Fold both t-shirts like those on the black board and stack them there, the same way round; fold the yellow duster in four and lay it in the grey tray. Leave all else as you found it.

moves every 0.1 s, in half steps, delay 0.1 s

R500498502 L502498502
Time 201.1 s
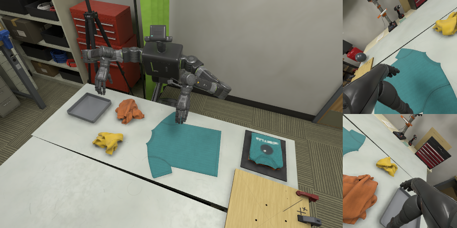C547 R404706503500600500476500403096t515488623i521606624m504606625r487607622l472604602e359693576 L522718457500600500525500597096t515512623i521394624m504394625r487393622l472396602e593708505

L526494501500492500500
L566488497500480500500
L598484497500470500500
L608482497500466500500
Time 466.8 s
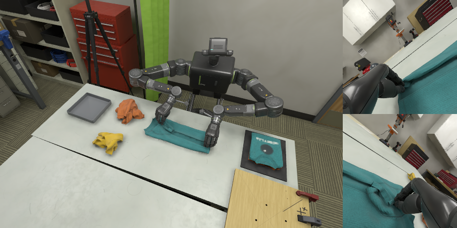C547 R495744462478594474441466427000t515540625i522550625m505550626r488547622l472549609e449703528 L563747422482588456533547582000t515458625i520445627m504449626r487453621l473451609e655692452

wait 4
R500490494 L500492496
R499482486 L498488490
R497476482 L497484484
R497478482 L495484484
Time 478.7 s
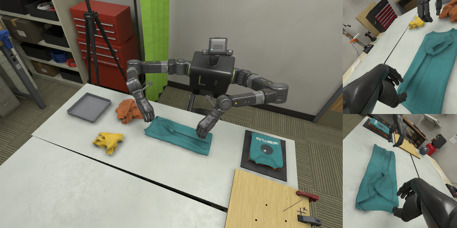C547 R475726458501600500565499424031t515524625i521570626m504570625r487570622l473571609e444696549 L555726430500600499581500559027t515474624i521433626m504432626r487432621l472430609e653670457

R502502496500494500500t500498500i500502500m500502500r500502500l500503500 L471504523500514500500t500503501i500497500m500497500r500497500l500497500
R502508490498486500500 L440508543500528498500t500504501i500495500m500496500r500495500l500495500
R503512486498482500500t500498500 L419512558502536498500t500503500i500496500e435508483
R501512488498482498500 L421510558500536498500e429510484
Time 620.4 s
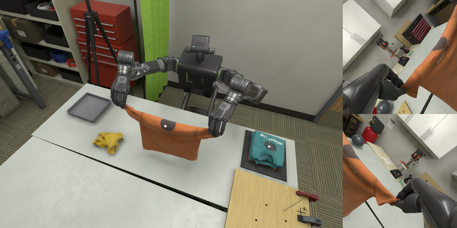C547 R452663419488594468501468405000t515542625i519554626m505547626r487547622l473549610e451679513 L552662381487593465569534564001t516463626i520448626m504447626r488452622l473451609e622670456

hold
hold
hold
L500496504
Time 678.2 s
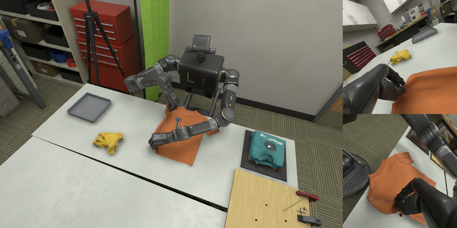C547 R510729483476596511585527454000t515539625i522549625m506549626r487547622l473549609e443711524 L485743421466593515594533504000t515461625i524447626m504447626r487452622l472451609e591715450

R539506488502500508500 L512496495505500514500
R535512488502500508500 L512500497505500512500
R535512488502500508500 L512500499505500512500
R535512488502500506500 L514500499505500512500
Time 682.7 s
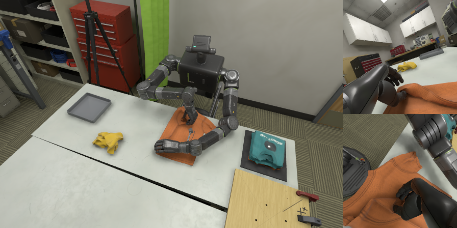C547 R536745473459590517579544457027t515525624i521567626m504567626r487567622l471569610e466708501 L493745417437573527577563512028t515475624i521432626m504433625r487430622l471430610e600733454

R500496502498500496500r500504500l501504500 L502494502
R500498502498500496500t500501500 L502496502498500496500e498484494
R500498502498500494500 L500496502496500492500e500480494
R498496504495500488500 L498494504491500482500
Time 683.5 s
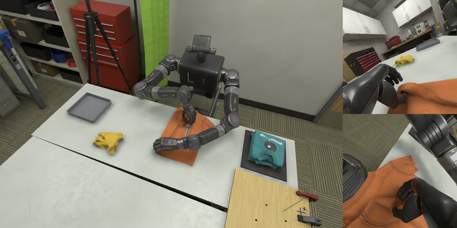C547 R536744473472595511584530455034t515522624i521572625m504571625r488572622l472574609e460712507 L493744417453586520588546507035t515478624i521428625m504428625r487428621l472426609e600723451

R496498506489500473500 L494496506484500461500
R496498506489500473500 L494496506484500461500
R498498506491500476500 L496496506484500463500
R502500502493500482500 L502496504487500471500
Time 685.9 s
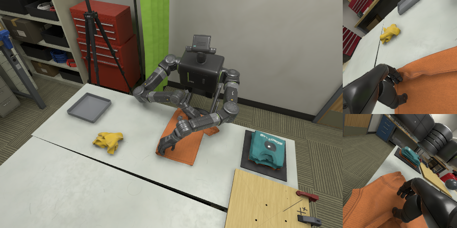C547 R549747468514599494587485454034t515522624i521572625m504571625r488572622l472574609e457730516 L506747413512599495599488502035t515478624i521428625m504428625r487428621l472426609e593701449

R516496493 L518496495
R514486497502500502500 L518488497500500502500
R512476499502500504500 L518476497502500504500
R510468498502500508500 L518470499504500506500
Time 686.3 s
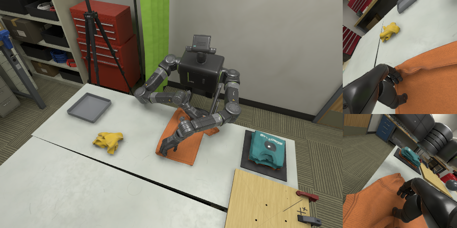C547 R553747467513599494587485454034t515522624i521572625m504571625r488572622l472574609e460730513 L509746411512599495599488502035t515478624i521428625m504428625r487428621l472426609e596701448

R510468498502500508500 L518468499502500506500e518488497
R510468498504500508500 L516468499502500506500e518488497
R506468498504502508500 L520468499502500506500e520488497
R482466497504504506500 L532470504504498506500
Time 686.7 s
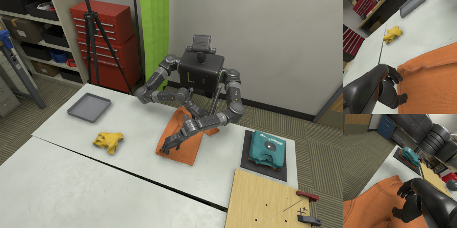C547 R554741466509600496588491453034t515522624i521572625m504571625r488572622l472574609e463724508 L512741410508600496600492502035t515478624i521428625m504428625r487428621l472426609e600699447

R456462498502508504500 L548466504502496504500
R438462501502510504500 L556466507502494504500
R436462501502510504500 L556466507502494504500
R436462501502510504500 L558468507502494504500
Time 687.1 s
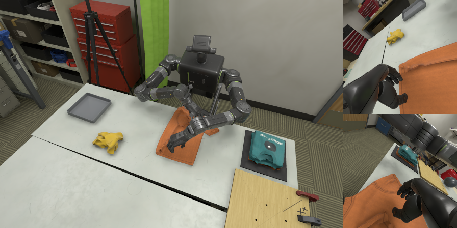C547 R548734466505600498586495449034t515522624i521572625m504571625r488572622l472574609e460719508 L520735411505600498600495504035t515478624i521428625m504428625r487428621l472426609e609698446

R438464501502510504500e463472524 L558468507502494502500
R436462501502510504500 L558468505502494502500
R436462499502510504500 L556466505502494504500
R436462499502510504500 L556468507502494504500
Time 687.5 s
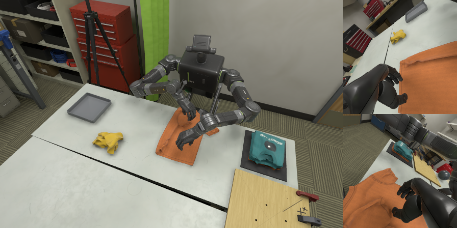C547 R535727466502600499582497443034t515522624i521572625m504571625r488572622l472574609e453713513 L532729411502600499600498508035t515478624i521428625m504428625r487428621l472426609e621696447

R442464501502510504500 L554470507502494504500
R462476502 L536480506e528490505
R484488501
L500496502
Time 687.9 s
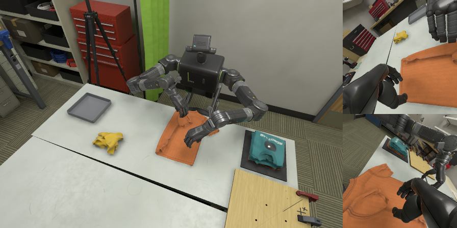C547 R524721466500600500579500438034t515522624i521572625m504571625r488572622l472574609e448710518 L541724412499600500599501512035t515478624i521428625m504428625r487428621l472426609e631696449

hold
hold
R489498483500504500500t500502500r500498500l500498500 L525498517500506500500
R478498461500508500500t500508499i500496500m500498500 L549498530500512500500
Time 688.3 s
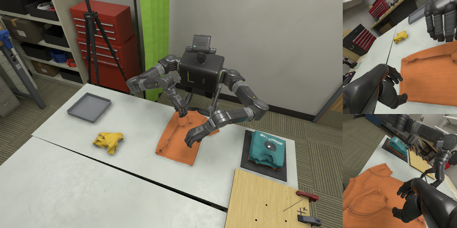C547 R524721465500600500579500439034t515522624i521572625m504571625r488572622l472574609e448709517 L541723412500600500599500512035t515478624i521428625m504428625r487428621l472426609e631695449

R473500447500510500500t500502500i500499500m500499500 L566498535500514500500
R475498447500508500500t500508498i499495499m500497499 L564496535500516500500
R471498446500508500500t500497501i500501500m500499500 L564498537500516500500
R470498448500510500500m500500501 L562498537502516498500
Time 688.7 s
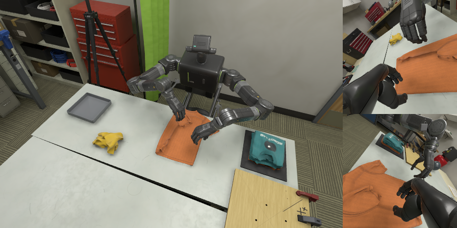C547 R519721456500600500575500434027t515527624i521569625m504570625r488570622l472572609e449709516 L552723417499600499600501503035t515478624i521428625m504428625r487428621l472426609e642697452

R472498449498510500500 L562498537502514500500
R473498447498510500500m500501500 L562496537500516500500
R471498446498510500500t500499500 L562498537500516500500e551500531
R475498447500508500500 L560498537500516498500
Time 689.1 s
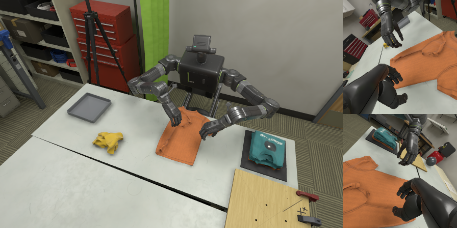C547 R513721446500600500571500430030t515524625i521570625m504570626r488570622l472572609e451708514 L565723424499600500600501493035t515478624i521428625m504428625r487428621l472426609e652699457

R495504448 L544504538502512498500
R521510449 L522510543502510500500
R537516450 L510514545502508500500
R539514448e546492464 L508514544500508500500
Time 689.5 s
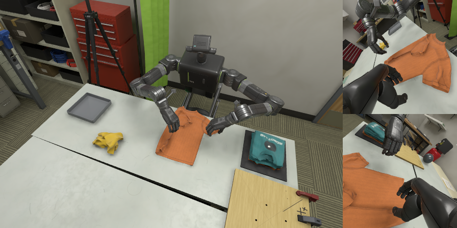C547 R512722435500600501569500427031t515524625i521570625m504570625r488570622l472572609e456707509 L574725431500600500599500484035t515478624i521428625m504428625r487428621l472426609e660699463

R537514450498498500500e546490466 L508514542500508500500
R535514450 L510514545500510500500
R537516450498498500500 L510514545500510500500
R537514448 L510514545500508500500
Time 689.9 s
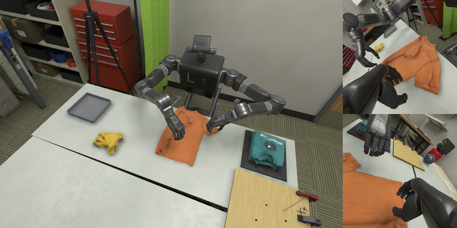C547 R520726424500600501569500428031t515524625i521570625m504570625r488570622l472572609e465706502 L576728440500600500598500478035t515478624i521428625m504428625r487428621l472426609e665700466

R537514448 L508514542500508500500
R537514448498498500500 L510514545500508500500
R537514450 L510514545500508500500
R538518452e571470473 L508516542500508500500
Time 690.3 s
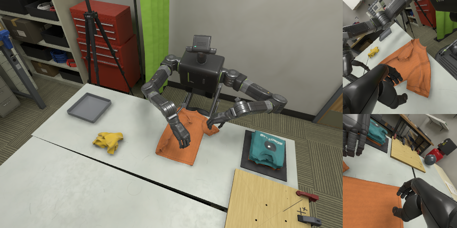C547 R527729413500600501570500429031t515524625i521570625m504570625r488570622l472572609e477704496 L578731448500600500596500473035t515478624i521428625m504428625r487428621l472426609e668701469

R538526460e563472481 L502522532
R536536470498500502500e557478487 L497530520
R537548476e557492487 L493536514
R535544480e559496489 L494534510
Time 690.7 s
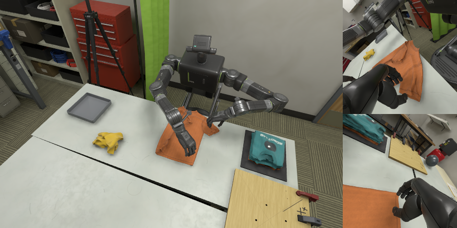C547 R534735405500600501571501429031t515524625i521570625m504570625r488570622l472572609e489699492 L579736454500600500595500469035t515478624i521428625m504428625r487428621l472426609e671702472

R523530487e542500494 L496522508
hold
hold
hold
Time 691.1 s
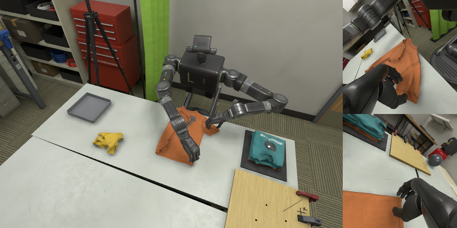C547 R539741401499600500571501429031t515524625i521570625m504570625r488570622l472572609e497699490 L578741455500600500595500469035t515478624i521428625m504428625r487428621l472426609e671703473

hold
L500498502
hold
R500502504 L500504504
R498512504 L498512506
R498520504 L498520508
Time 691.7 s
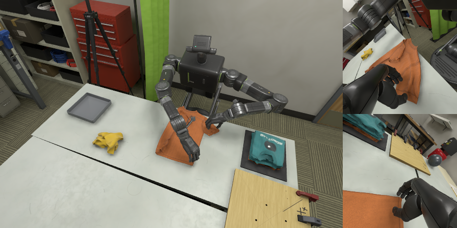C547 R539741401499600500571500429031t515524625i521570625m504570625r488570622l472572609e497699490 L578741455499600500595501469035t515478624i521428625m504428625r487428621l472426609e671703473

R496524506e498508500 L498524508
R496522506e498506500 L500522506
R496516504 L500518504
R500514504 L500514504
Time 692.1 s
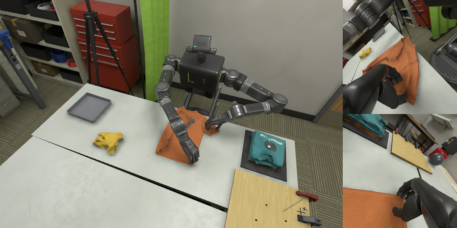C547 R539746401499600500571501429031t515524625i521570625m504570625r488570622l472572609e496700490 L578746456499600500595500469035t515478624i521428625m504428625r487428621l472426609e672704473

R500512504 L500512502
R500512504 L498512502
R498512504 L498514502
R498510504 L498510502
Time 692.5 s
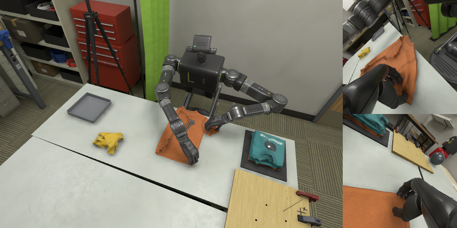C547 R539749401500600500571500429031t515524625i521570625m504570625r488570622l472572609e496702491 L578749456499600500595500469035t515478624i521428625m504428625r487428621l472426609e672705474

L500504502
hold
Lt500499500
Li500500501m500500501
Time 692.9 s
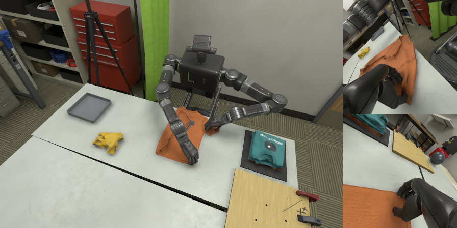C547 R539750401500600500571500429031t515524624i521570625m504570625r488570622l472572609e496703491 L578750456499600500595500469035t515478624i521428625m504428625r487428621l472426609e672705474

Ri500499500
hold
Rt500503500i500498500m500497500r500497500l500497500 Lt500498500i500503500m500503500r500502500l500503500
R498502504t500505500i500496500m500495500r500495500l500495500 L498502504t500495500i500506500m500506500r500504500l500505500
R496502506i500496500r500495500l500495500 L496502504i500506500r500504500l500505500
R494502508t500505500i500496500m500495500r500495500l500495500 L494502504t500496500i500506500m500505500r500504500l500505500
R494502508t500505500i500496500m500495500r500495500l500495500 L494502504t500496500i500506500m500505500r500504500l500505500
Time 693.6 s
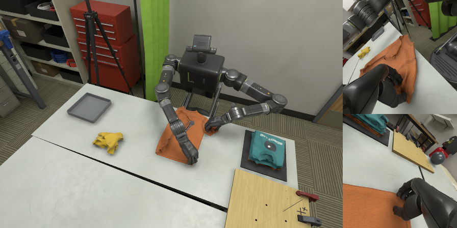C547 R538750402500600500571500429024t515527624i521566625m504566625r488566622l472568609e495703491 L578750456499600500595501469026t515474624i521434626m504434625r487431621l472431609e672706473

R494502508t500504500i500496500r500495500l500494500 L494502504i500506500m500505500r500504500l500505500
R496502508t500504500i500495500m500495500r500495500l500494500 L494502504t500496500i500506500m500505500r500504500l501505500
R494502508t500505500i500495500m500495500r500495500l500494500 L494502504t500496500i500506500m500505500r500504500l501505500
R494502508i500495500m500495500r500495500l500494500 L494502504t500496500i500506500m500505500r500504500l500505500
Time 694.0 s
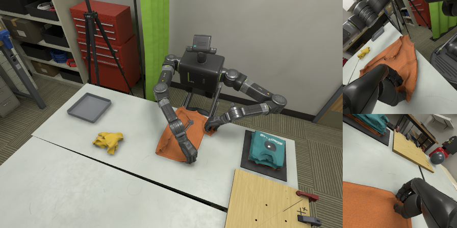C547 R537750403499600500571500429013t515533624i521561625m504560625r488560622l472561609e493703491 L576750457499600500595501469016t515471624i521441626m504440625r487436621l472437609e671706473

R494502508t500505500i500495500m500495500r500495500l500494500 L494504506t500496500i500506500m500505500r500504500l500505500
R494502510t500505500i500495500m500495500r500495500l501494500 L494504506t500496500i500506499m500505500r500504500l500505500e492496494
Rt500505500i500495500m500495500r500494500l501494500 L494504504t500495500i500506499m500505500r500505500l500505500
R494502508t500505500i500494500m500495500r500494500 L494502504t500495500i500505499m500505500r500505500l500505500
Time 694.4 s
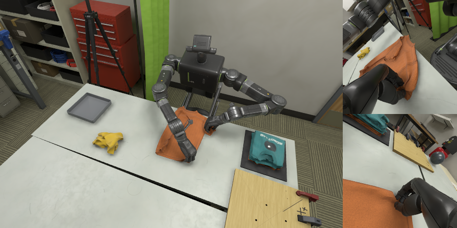C547 R537750404499600500571500429002t515538625i521556626m504554625r488554622l472553610e491703492 L575750457499600500595501469004t515466624i521448626m504446625r487441621l472443609e670706472

Rt500506500i500494499m500495500r500495500 Lt501494500m500505500r500505500l500505500
Rt500507499i500493498m500494499 Lt501496499i500502499m500501500r500506500l500505500
Rt501508498i499494498m500497499 Lt502484495i499509497m500504498r500508500
Rt503521492i498488496m501494497 Lt503473489i498515494m501507496r500506500
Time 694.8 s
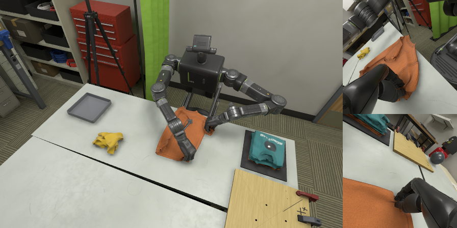C547 R536750404500600500571500429000t514539626i522552626m504551626r488547622l473549610e489703492 L575750457499600500595500469000t514465625i521450625m504450626r487447622l472449609e670705471

Rt504531485i497482492m501491495 Lt505465484i497518491m501509495
Rt505535482i498480491m501490494
R498504504
Rt504532484 Li496519491
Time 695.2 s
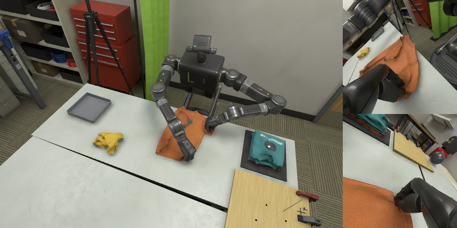C547 R536750404500600500571500429000t515542625i522550626m504551626r488547622l473549610e489703492 L574750457499600500595500469000t515463625i523451625m504451625r487453622l472451609e670705471

hold
hold
R496498504500500498500 L496488504500500496500
R494494504498500494500 L490474507498500494500
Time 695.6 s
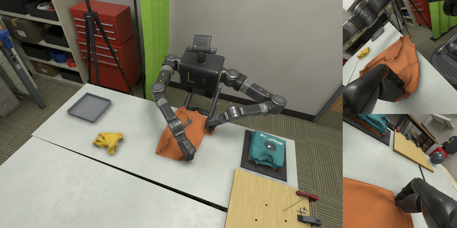C547 R536750404500600500571500429000t514542625i521551626m504551626r488547622l473549610e489703492 L574750457499600500595500469000t515463625i522450625m504451625r487453622l472451609e670705471

R492490504496500492500 L486464507498500494500
R492486506496500492500 L488460509496500494500
R492484506496500494500 L490460509496500494500
R494486506498500494500 L488460509496500494500
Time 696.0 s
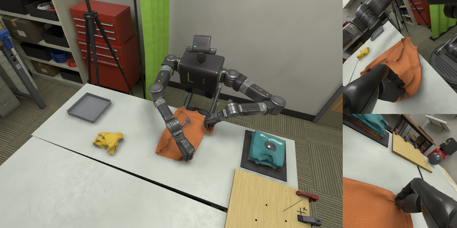C547 R535749404504600498571496429000t514543625i520551626m504551626r488547622l473549610e486704493 L573745458503600499595496469000t514463625i522450625m504451625r487453622l472451609e667704468

R490488506496500492500 L479464511498500492500
R490488506497500488500 L473466513496500490500
R488488507495500488500 L467468514497502488500
R488488507495500488500 L467468514495500488500
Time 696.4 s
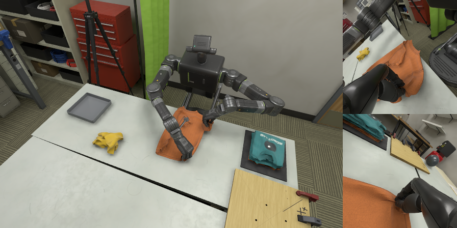C547 R534747405509600496570491430000t514543625i520551626m504551626r488547622l473549610e482705494 L570738460509600496595491470000t514463625i522450625m504451625r487453622l472451609e662702464

R488490507495500488500 L469468515495500488500e454474468
R488490505495500488500 L471470515494500490500
R494492506496500492500 L482480509
hold
